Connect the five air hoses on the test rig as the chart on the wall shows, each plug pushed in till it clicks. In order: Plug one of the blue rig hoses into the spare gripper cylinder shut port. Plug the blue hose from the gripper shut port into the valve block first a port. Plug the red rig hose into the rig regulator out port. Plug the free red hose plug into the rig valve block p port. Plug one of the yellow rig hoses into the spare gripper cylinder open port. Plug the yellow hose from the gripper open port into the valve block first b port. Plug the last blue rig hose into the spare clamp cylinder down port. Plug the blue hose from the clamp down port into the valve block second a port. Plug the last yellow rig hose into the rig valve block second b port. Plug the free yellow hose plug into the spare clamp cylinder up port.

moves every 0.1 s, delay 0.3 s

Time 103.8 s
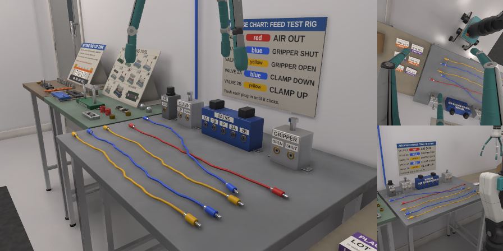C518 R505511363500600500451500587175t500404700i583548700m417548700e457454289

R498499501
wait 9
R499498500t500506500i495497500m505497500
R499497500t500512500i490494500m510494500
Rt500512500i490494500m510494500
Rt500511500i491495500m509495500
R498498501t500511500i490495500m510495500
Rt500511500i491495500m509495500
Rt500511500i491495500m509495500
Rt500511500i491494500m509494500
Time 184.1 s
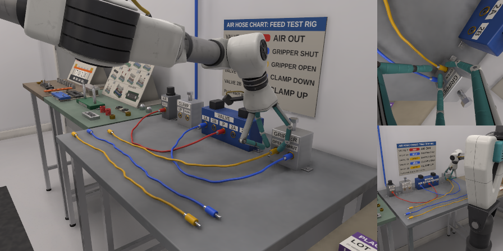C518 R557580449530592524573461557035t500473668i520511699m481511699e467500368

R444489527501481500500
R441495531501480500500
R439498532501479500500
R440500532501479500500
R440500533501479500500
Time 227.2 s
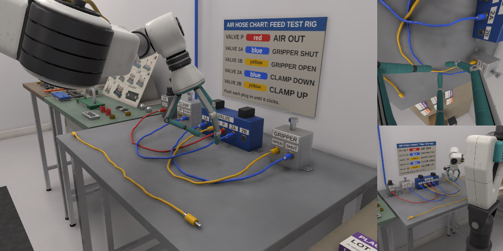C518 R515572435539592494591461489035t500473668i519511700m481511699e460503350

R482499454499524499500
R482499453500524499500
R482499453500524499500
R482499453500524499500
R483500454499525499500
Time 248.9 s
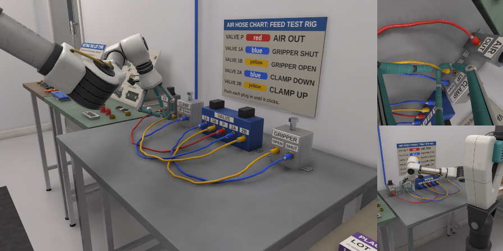C518 R480584534532592525573460555016t500473668i508499695m492499695e444532427

R515497513
R517496513
R520495514
R522496516
R523495516i481507495m520507495
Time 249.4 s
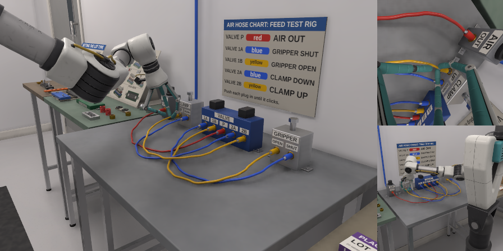C518 R486584539532592524573460555018t500473668i508494693m492494693e443528433

R524495516501501499500i480510496m521511496
R520496513m521513496
R515495509
R507496504
R500497499
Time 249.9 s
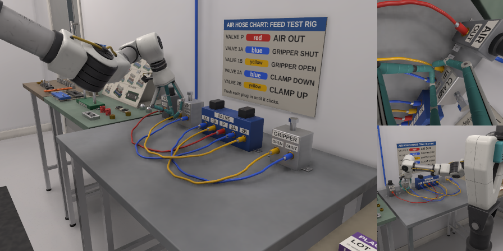C518 R491584544530592523574462555039t500473668i506475687m491476688e442523440

R494498495
R492498493
R494498495
Re503500496
hold
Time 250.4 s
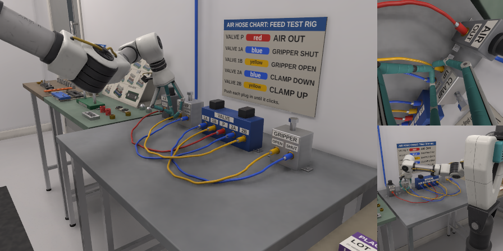C518 R489584542531592523574461555029t500473668i507484690m491484691e443526437

hold
hold
hold
R500497500
R499497499
R498498498
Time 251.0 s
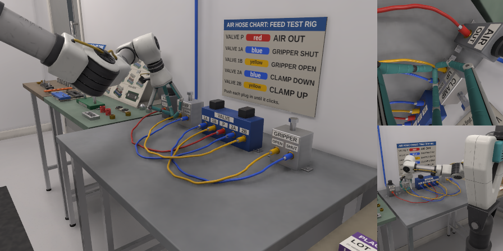C518 R488584541531592524574461555024t500473668i507488691m491489692e443526436

hold
R500497500
hold
hold
Ri516509503m487508501
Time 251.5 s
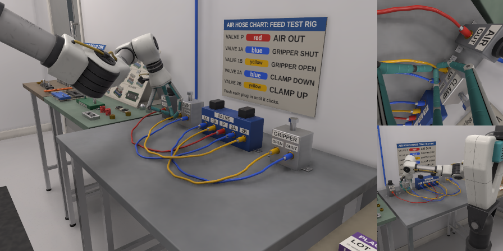C518 R488584541532592524574461555020t500473668i507491693m492492693e443527435

Ri516509504m488507500
Ri518510505m488507500
Ri515512503m487510502
R498499499i503509502m496510504
Ri496507502m502508505
Ri492502502m505504504
Ri494501501m504502502
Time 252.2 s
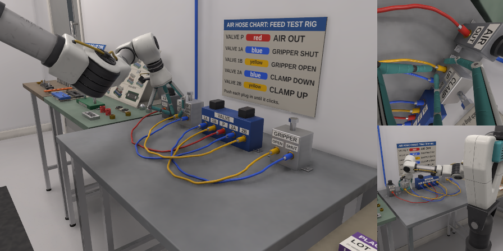C518 R488584541532592524574460554042t500473668i528508698m474506695e443527435

hold
hold
R498492499m501501500
R496483498
R494471495
R491462491
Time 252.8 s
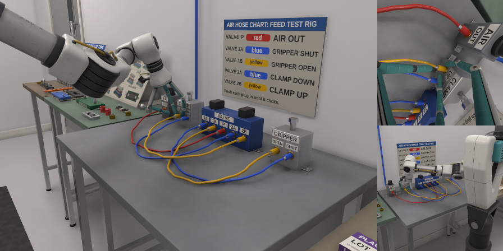C518 R488584541532592524574460554035t500473668i520511700m480510699e444527434

R487458483
R482459474
R478465465e514502472
R475471458
R474475454
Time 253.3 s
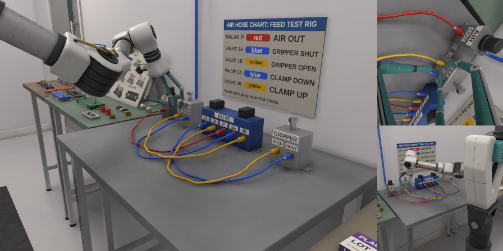C518 R485571537532592524574460554035t500473668i520511700m481511699e447526430

R473477452
R473477451
R473477451e508503465
R474478453e514493463
R476479457e519483462
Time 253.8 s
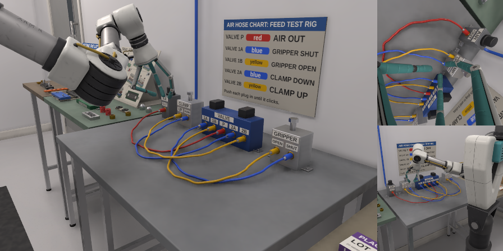C518 R476560519532591525574459554035t500473668i520511700m481511699e451529415

R480483464e521477466
R485487473e518477473
R490493484e512484483
R494496493499500501500
hold
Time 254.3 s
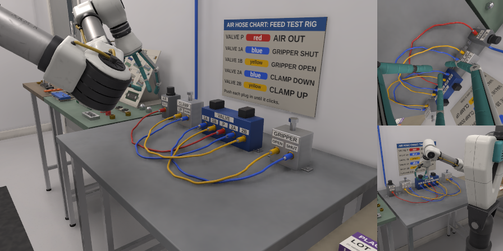C518 R467552501533591525574459554035t500473668i520511700m481511699e458524401

hold
hold
hold
hold
hold
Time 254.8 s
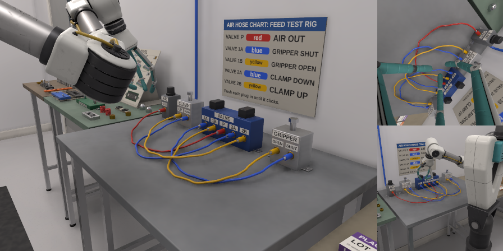C518 R465551498532592524574460555035t500473668i520511700m481511699e460522400

hold
hold
hold
hold
hold
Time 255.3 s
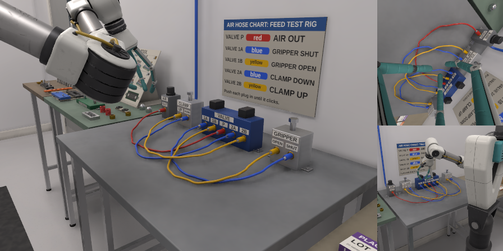C518 R465551498532592524574460555035t500473668i520511700m481511699e460522400

hold
hold
hold
hold
hold
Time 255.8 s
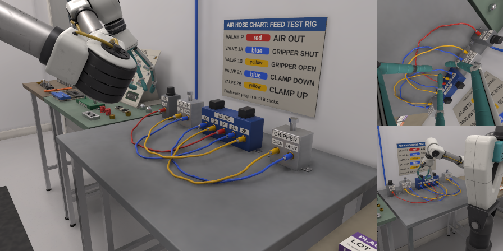C518 R465551498532592524574460555035t500473668i520511700m481511699e460522400

done
